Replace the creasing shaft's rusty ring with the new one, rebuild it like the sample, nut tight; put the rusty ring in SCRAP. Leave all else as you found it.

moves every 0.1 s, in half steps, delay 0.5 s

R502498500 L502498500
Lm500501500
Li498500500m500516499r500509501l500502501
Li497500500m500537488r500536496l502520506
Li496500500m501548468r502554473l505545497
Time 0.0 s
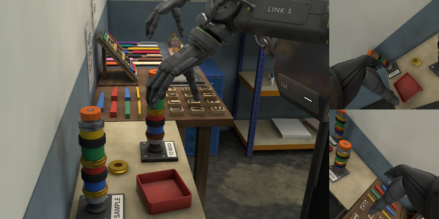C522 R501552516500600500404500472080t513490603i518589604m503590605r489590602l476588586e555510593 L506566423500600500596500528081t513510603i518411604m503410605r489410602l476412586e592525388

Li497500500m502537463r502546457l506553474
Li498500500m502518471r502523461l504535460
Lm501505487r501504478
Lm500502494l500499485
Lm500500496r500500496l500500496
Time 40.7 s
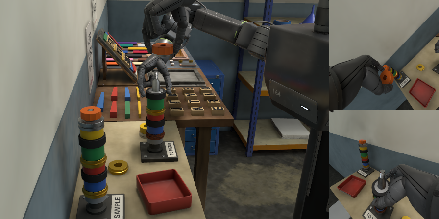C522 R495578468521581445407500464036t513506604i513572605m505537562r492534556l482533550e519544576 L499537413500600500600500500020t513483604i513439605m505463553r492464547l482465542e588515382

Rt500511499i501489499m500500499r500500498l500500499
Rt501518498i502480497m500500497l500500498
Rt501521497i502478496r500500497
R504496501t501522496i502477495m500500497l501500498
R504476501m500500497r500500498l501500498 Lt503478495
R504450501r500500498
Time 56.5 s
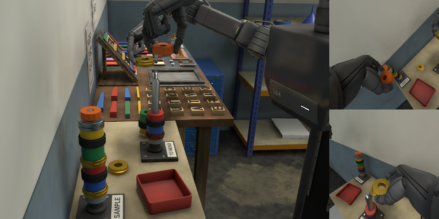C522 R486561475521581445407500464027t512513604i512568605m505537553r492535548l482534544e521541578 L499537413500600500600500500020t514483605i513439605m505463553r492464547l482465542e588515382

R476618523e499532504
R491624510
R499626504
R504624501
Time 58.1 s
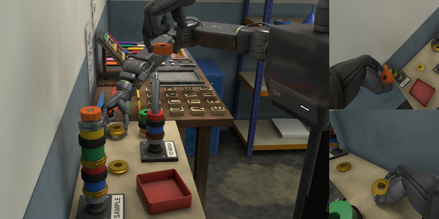C522 R466616491521581445407500464027t512513604i512568605m505537553r491535547l482535543e522562583 L499537413500600499600500500020t514483605i513439605m505463553r492464547l482465542e588515382

R502496499
hold
hold
R502504500t504522496
R504512501
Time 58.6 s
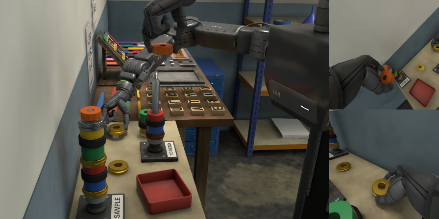C522 R466616491521581445407500464027t511513604i513567605m505537553r491536547l482535543e522562583 L499537413500600499600500500020t514483605i513439605m505463553r492464547l482465542e588515382

R504518501
R504518501
R504512501
hold
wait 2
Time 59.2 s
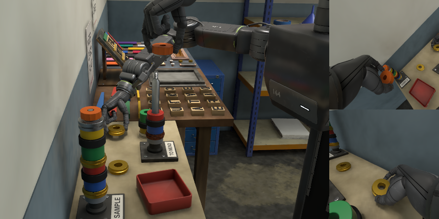C522 R466617491521581445407500464027t512512604i513567605m505537553r491536547l482535543e522562582 L499537413500600499600500500020t514483605i513439605m505463553r492464547l482465542e588515382

R502500499t502517497i501484497
Rt501506500i500494500
Rt500499500i500501500
R504492501t500499500i500501500
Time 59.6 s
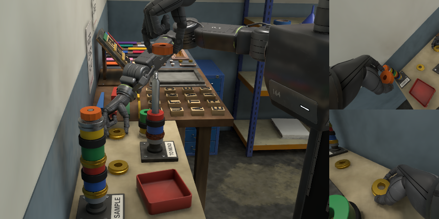C522 R466620491521581445407500464027t512512604i513567605m505537553r491536547l482535543e521563582 L499537413500600499600500500020t514483605i513439605m505463553r492464547l482465542e588515382

R504472501t500498500i501502500
R502442500t500498500
R502410499t500493500i500505500m500500501r500499501l500500501e506468508 Lt500478494e496500501
R507388498t500494500i499504500m500499505
R521384489t500496500i499502500m500499506r500498505l501498504
R542396480m500499506r500499503l500499503
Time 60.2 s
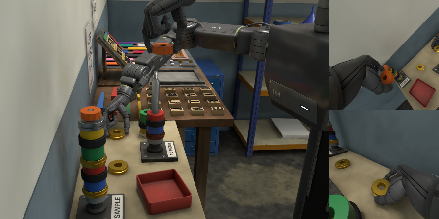C522 R466620491521581445407500464030t512510605i513570605m505537553r491536547l482535543e521563582 L499537413500600499600500500020t514483605i513439605m505463553r492464547l482465542e588515382

R573428465t501501500m500500505r500499506l501498505
R597460453
R611484440r500500504l501499503
R609492429
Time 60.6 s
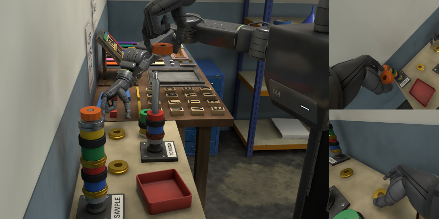C522 R467605491521581445407500464038t512505605i513574606m505537556r491535548l481535544e523559584 L499537413500600499600500500020t513483605i513439606m505463553r492464547l482465542e588515382

R592496423e469486461
R572498421
R548500434
R529500450
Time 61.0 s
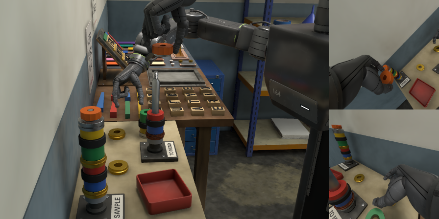C522 R478594485521581445407500464037t513505605i513573606m505536562r491534554l482533549e525555586 L499537413500600499600500500020t512483605i513439606m505463553r492464547l482465542e588515382

R516500471
hold
R505498497
hold
